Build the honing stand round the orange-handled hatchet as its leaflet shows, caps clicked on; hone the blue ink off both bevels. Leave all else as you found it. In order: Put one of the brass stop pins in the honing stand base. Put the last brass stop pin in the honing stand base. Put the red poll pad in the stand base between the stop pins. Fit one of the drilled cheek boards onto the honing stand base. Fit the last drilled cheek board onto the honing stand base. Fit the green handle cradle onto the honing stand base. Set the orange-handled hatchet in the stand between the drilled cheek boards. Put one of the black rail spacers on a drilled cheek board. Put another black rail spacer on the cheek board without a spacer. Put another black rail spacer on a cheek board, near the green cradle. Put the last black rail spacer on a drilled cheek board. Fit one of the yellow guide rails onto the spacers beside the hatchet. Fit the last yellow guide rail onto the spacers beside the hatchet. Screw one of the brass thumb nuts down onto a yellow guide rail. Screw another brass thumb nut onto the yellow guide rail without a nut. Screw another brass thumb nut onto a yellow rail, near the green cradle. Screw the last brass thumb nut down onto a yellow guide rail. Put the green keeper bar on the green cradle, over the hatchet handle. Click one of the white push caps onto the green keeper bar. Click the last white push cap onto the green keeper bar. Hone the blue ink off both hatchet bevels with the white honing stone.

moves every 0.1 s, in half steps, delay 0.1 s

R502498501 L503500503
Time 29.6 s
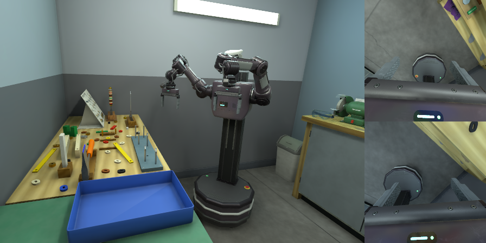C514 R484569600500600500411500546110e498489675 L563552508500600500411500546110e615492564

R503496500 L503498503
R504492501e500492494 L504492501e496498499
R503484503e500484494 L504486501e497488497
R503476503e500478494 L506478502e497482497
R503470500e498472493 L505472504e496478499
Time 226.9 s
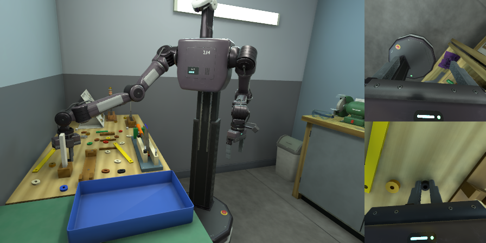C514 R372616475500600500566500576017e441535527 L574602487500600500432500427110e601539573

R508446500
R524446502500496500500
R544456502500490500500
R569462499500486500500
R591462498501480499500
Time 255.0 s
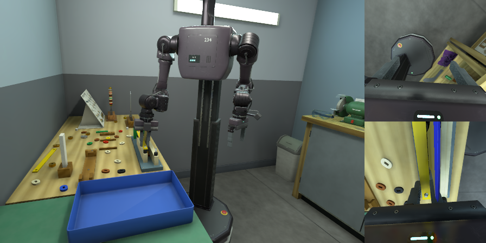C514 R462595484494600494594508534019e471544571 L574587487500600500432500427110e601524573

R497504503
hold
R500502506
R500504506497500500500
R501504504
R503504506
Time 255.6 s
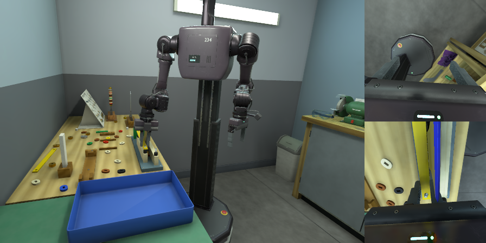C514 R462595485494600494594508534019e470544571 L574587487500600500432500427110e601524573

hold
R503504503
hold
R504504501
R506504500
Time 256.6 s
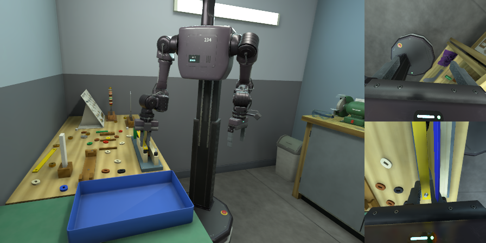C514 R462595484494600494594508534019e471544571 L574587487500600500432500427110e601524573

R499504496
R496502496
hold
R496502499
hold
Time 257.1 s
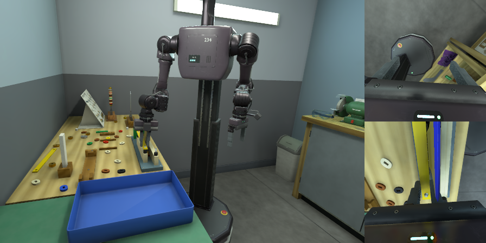C514 R462595484494600494594508534019e471544570 L574587487500600500432500427110e601524573

R494504500
R494504503
R493502504
R491504506
R493504507
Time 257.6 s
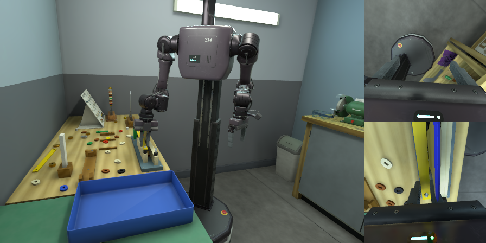C514 R462595484494600494594507534019e471544571 L575587487500600500432500427110e601524573

R494504508
hold
R496504504
R496504501497502500500
hold
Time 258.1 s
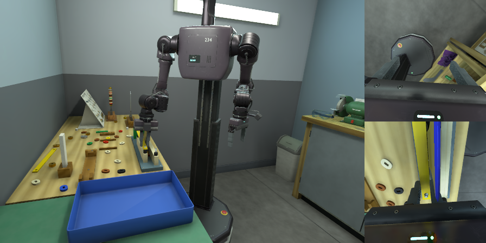C514 R462595484494600495594507533019e471544571 L574587487500600500432500427110e601524573

R496504501
hold
R499504504
R499504507
hold
R503504508
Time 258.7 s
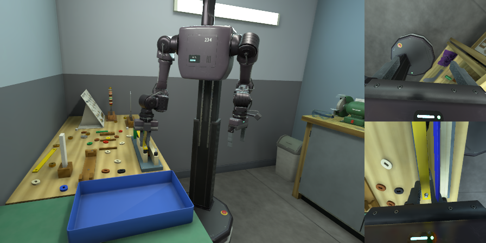C514 R462595485494600494594508533019e471544571 L574587487500600500432500427110e601524573

hold
R504506507
R506506509
R507506507
R508504506
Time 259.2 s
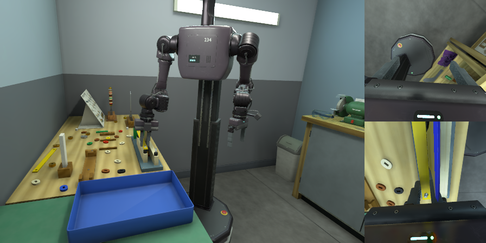C514 R462595485493600494594508533019e470544571 L574587487500600500432500427110e601524573

R507504504499500499500
R506506503499496499500
R503504500
R501504499499496499500
R501504499497498500500
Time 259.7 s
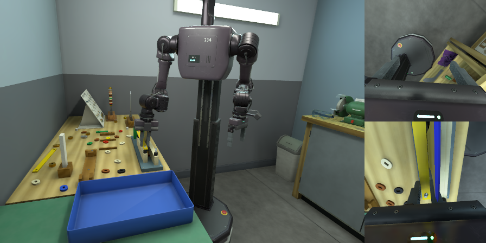C514 R462595485494600494594508534019e471544571 L574587487500600500432500427110e601524573

R500504497497500500500
R501504499
R503504497
R501504496
R499504496
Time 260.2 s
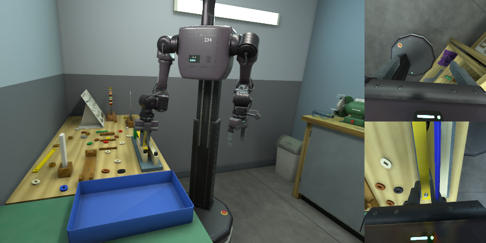C514 R462595484494600494594508534019e471544570 L574587487500600500432500427110e601524573

R499502496
R497502494
hold
R496504493
R494502491
R493502490
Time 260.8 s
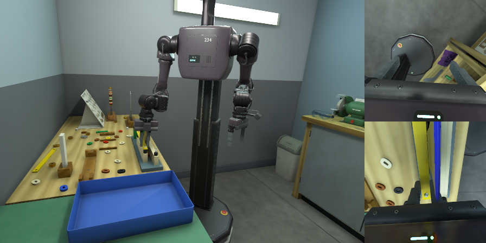C514 R462595484495600494594507534019e472544570 L574587487500600500432500427110e601524573

R490502490
R490502493499500501500
R499500499500500500500
hold
hold
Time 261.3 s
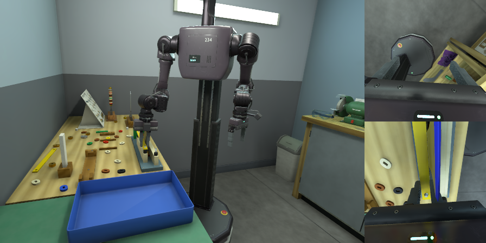C514 R462595484495600495594506534019e471544570 L574587487500600500432500427110e601524573

hold
hold
R499486499
R499472499
R493468501499500499500
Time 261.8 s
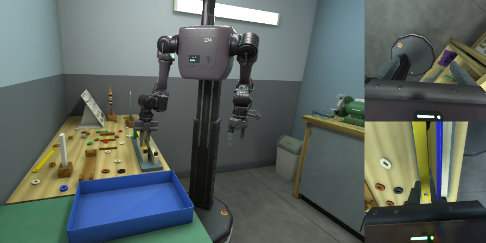C514 R462593484495600495594506534019e469544570 L574587487500600500432500427110e601524573

R484474504500500497500
R476482510500498494500
R473488513500496492500
R484494510
hold
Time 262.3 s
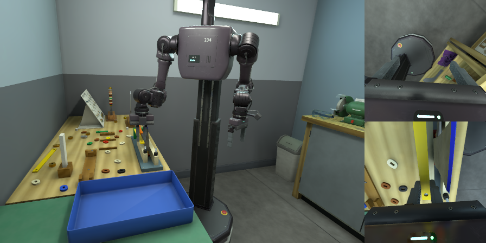C514 R457588486501600494594501534019e469544571 L574587487500600500432500427110e601524573

hold
hold
hold
hold
R504500501
R508502500
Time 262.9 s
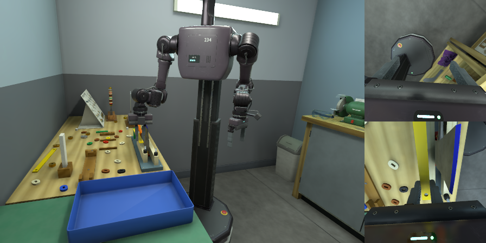C514 R457588486501600494594501534019e469544571 L574587487500600500432500427110e601524573

R513504499500502500500
R511504497
R510504499
R510504499
R510504499
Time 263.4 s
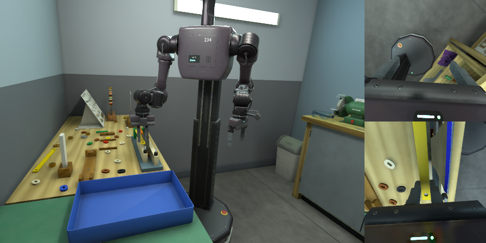C514 R460590485501600495594501533019e470544570 L574587487500600500432500427110e601524573

R510504499499500499500
R510504499
R508504500499502499500
R506508500
R501510501500500497500
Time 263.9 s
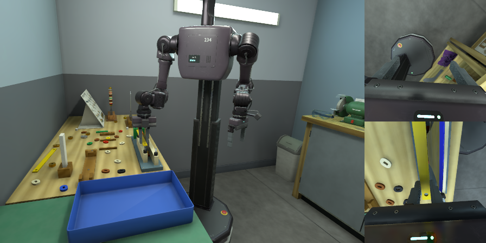C514 R461592484501600494594500533019e472544570 L574587487500600500432500427110e601524573

R501508501503500494500
R499508501503500492500
R497508500503498489500
R497510500503500492500
R497510500
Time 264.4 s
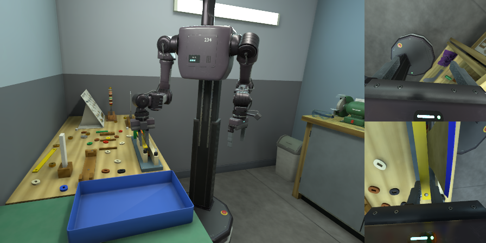C514 R462594484510599497594492533019e478545567 L574587487500600500432500427110e601524573

R496508501500500500500
R496508501
R496508501499500504500
R499510501496500513500
R499500501500500497500
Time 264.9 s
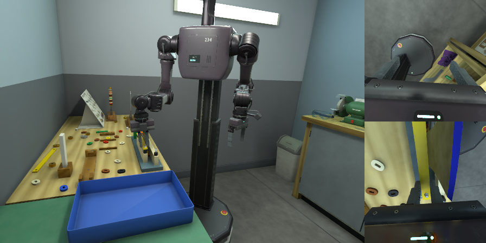C514 R462595484507600497594494533019e478544567 L574587487500600500432500427110e601524573

hold
hold
hold
hold
hold
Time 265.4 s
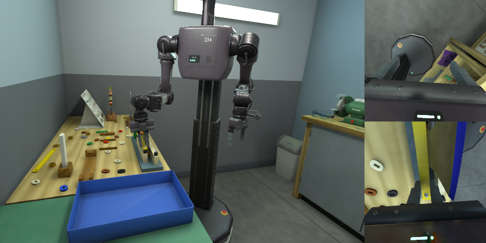C514 R462595484512599498594490534019e479545566 L574587487500600500432500427110e601524573

R499500501
R499502501
R499504501
R499506501
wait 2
R499504501
R500504503
hold
R500506500
hold
R500504500
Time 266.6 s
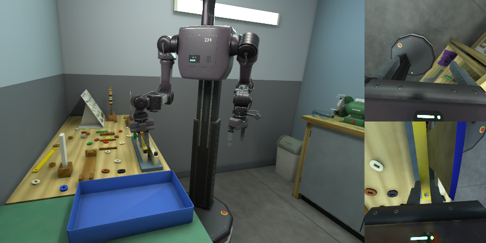C514 R462595484512599498594489534019e479545565 L574587487500600500432500427110e601524573

R497504500
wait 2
R496506501
R494506503
R496504504
hold
R497506506
R500506506
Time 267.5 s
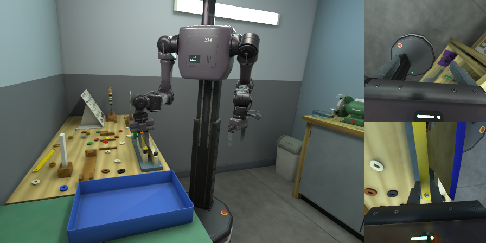C514 R462595484512599498594489534019e479545566 L574587487500600500432500427110e601524573

R500504506
R501504504
R503504503
hold
R504504501499500501500
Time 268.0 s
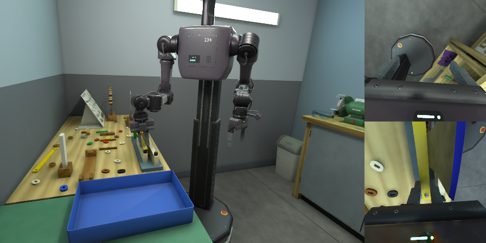C514 R462595484512599498594490533019e479545566 L574587487500600500432500427110e601524573

R503506500
R501506499
R500506497
R501504496
R499504496
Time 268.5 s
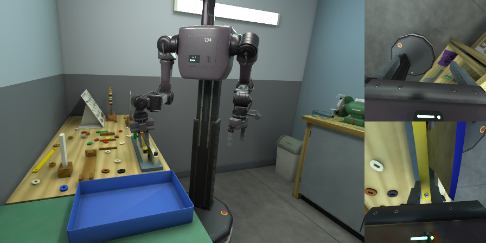C514 R462595484512599498594489533019e479545565 L574587487500600500432500427110e601524573

hold
R499506493
R496504493
R494504494
R494504497
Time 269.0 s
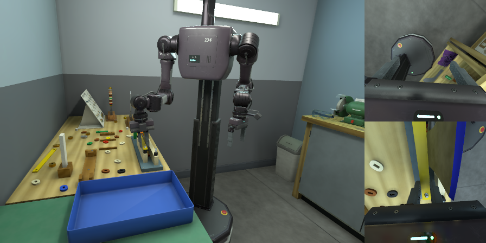C514 R462596484512599499594489533019e479545565 L574587487500600500432500427110e601524573

R494504500
R497504503
R499504504
R500504506
hold
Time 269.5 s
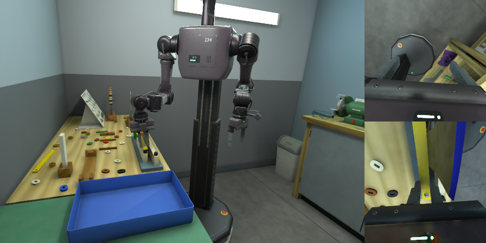C514 R462595484511599498594490533019e479545566 L574587487500600500432500427110e601524573

R503506506499498501500
hold
R500504506
R497504506
R497506508
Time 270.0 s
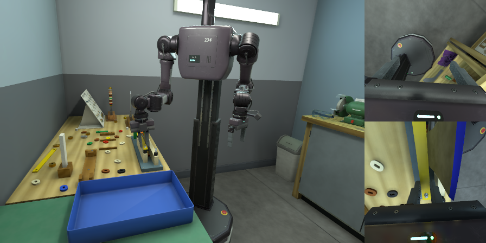C514 R462595484511599499594490534019e478545566 L574587487500600500432500427110e601524573

R500506508
R501506510
R501504513
R501506513
hold
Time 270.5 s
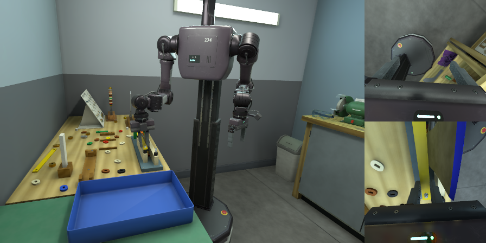C514 R462595485511599498594491534019e478545567 L574587487500600501432500427110e601524573

R501508510500500500500
R501508507
R503508506503502500500
hold
hold
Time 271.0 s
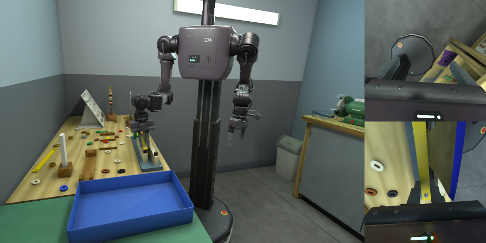C514 R462595485511599498594490534019e478545566 L574587487500600500432500427110e601524573

R503506508
R504502510
R508500511
R508502511
R510504513
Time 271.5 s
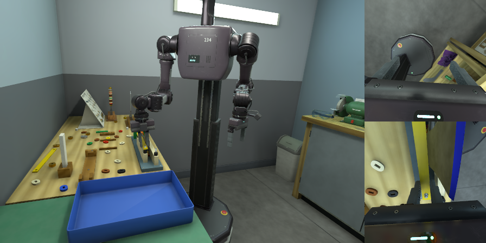C514 R462595485510599498594491534019e478545567 L574587487500600501432500427110e601524573

R511506511
R510506510501498499500
R508506506501496499500
R506508503501494499500
R504508501501496499500
R501506499501500499500
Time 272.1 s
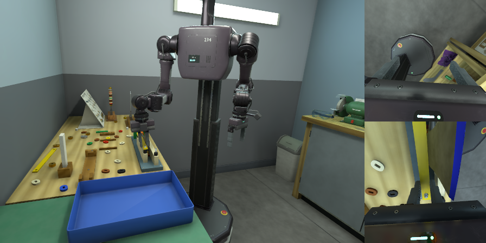C514 R462595485510599499593491535019e478545566 L574587487500600500432500427110e601524573

R500506500501504501500
R500506500501508501500
R503504500
R504504501499502501500
R503504503499498501500
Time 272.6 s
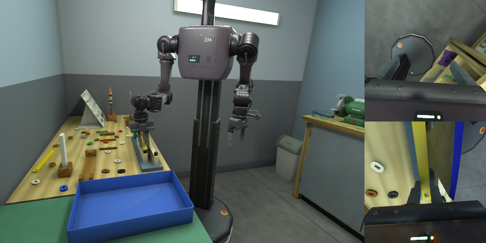C514 R462596484511599499594490532019e478545566 L574587487500600500432500427110e601524573

R503502503499492499500
R501500504500492500500
R501504504
R501508504
R503508503499500501500
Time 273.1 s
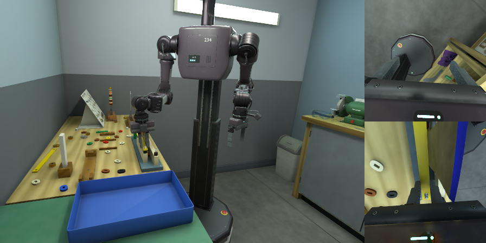C514 R462597484510600500593491535019e478545566 L574587487500600500432500427110e601524573

R501504501499502501500
R501506501500504500500
hold
R500508503501502501500
hold
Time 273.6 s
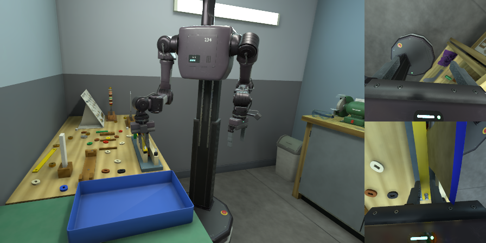C514 R462597484509600499594492533019e478545566 L574587487500600500432500427110e601524573

R500508503500500503500
hold
R499500501501500499500
hold
hold
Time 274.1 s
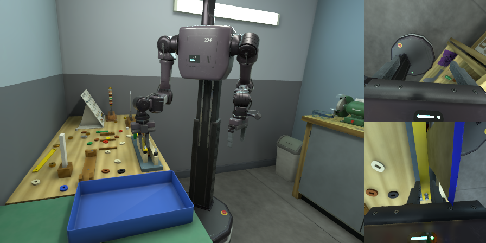C514 R462597484508600499594493533019e478545566 L574587487500600500432500427110e601524573

R501500501
hold
R500494503
R500480503
R500466500
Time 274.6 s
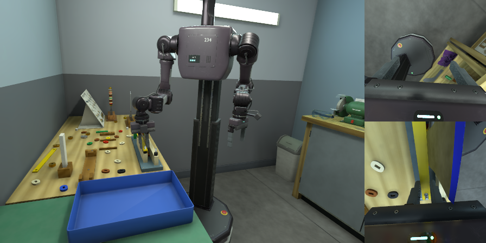C514 R462596484508600499594493533019e476545566 L574587487500600500432500427110e601524573

R493462499497500503500
R486466497496500504500
R473478493494500508500
R470488490494500511500
R483496494496500507500
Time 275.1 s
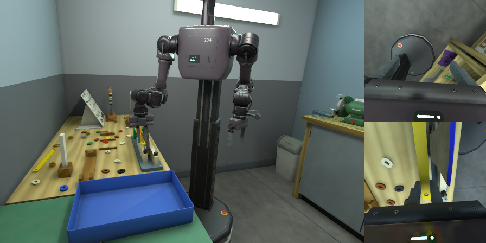C514 R458589483503600496594498533019e469544567 L574587487500600500432500427110e601524573

hold
hold
hold
R500498503
R501498501
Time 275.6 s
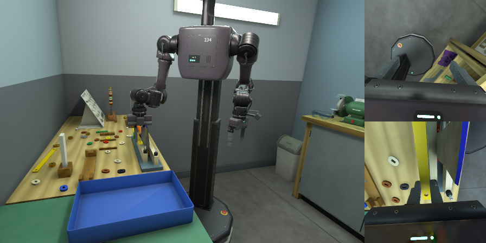C514 R456588482501600495594501533019e469544567 L574587487500600500432500427110e601524573

R506502503
R510504504
R511504506
R511502506
R511502506
R510504504
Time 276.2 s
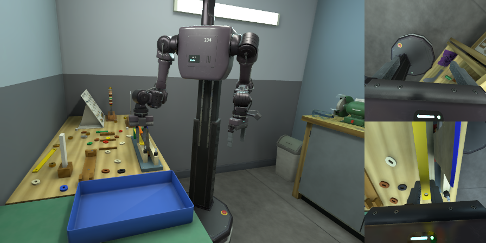C514 R459589483501600495594501533019e470544568 L574587487500600500432500427110e601524573

R510504504
R511504506
R511502506
R510502504
R504506504
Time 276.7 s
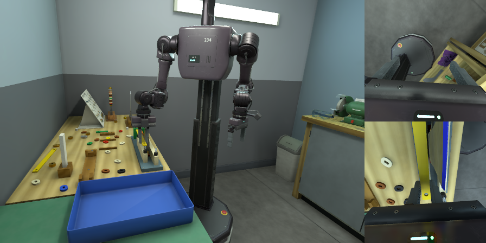C514 R462591484501600495594501533019e471544569 L574587487500600500432500427110e601524573

R503510503
R503510503499500504500
R503508503497500508500
R501508501496502510500
R503508503496502510500
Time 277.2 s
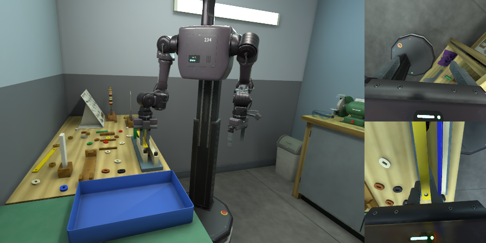C514 R462593484497600493594505533019e472544571 L574587487500600500432500427110e601524573

R503510503499500507500
R503510503
R503510503500500500500
R503512503
R501498501500500500500
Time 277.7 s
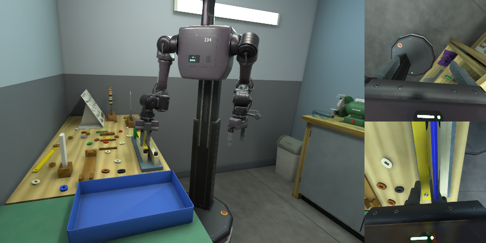C514 R462595484493599492594510533019e471544571 L574587487500600500432500427110e601524573

hold
hold
hold
hold
hold
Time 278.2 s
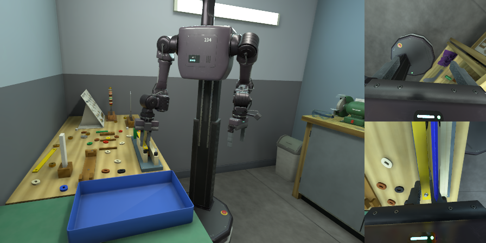C514 R462595484493599492594509533019e471544571 L574587487500600500432500427110e601524573

R501500501
R501502501
R501504501
R501506501
hold
hold
R501504501
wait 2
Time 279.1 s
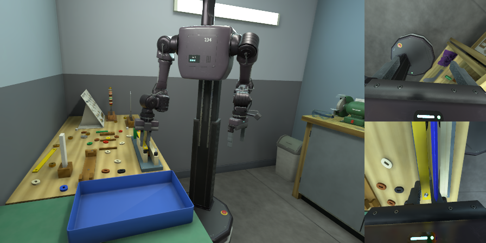C514 R462595484493599493594509533019e470544571 L574587487500600500432500427110e601524573

R503504500
hold
R503504497
R501504499
R500502500
R499504501
hold
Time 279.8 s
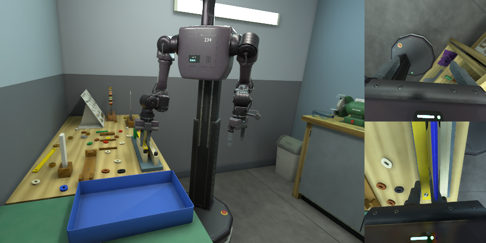C514 R462595484493600493594509533019e471544571 L574587487500600500432500427110e601524573

hold
R499502504
R500504506
R501504504
R504504504
hold
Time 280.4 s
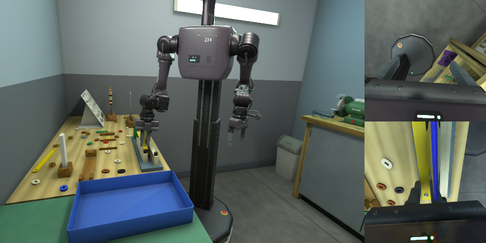C514 R462595484492599494594509533019e470544571 L574587487500600500432500427110e601524573

R504504504
R507504504
R507504501
R508504500
hold
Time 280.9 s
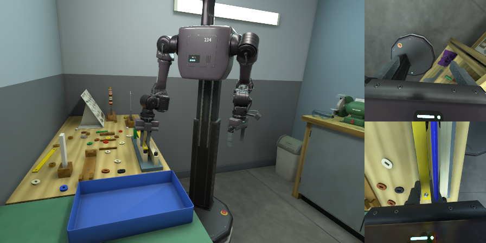C514 R462595484492599493594510533019e469544571 L574587487500600500432500427110e601524573

R507504499
R508504497
R507504496
R504504496
hold
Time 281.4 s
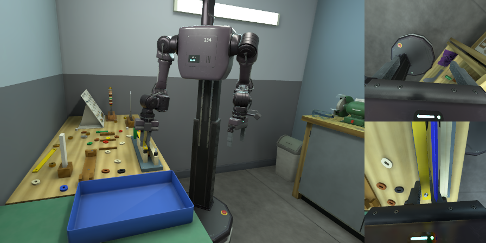C514 R462595484492599493594509533019e470544570 L574587487500600500432500427110e601524573

R504502496
R501502496
R500502494
R499502496
R497502497
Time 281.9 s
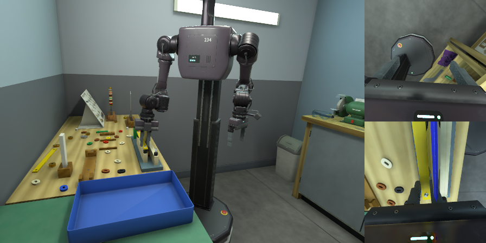C514 R462595484493600493594509533019e470544570 L574587487500600500432500427110e601524573

R496504499
R497504500
R497502503
R499502504
R497504506
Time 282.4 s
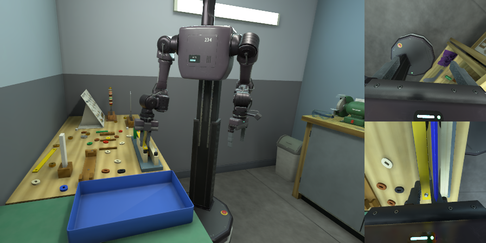C514 R462595484493600493594509533019e470544571 L574587487500600500432500427110e601524573

R499504510
hold
R503504508
hold
R503506508
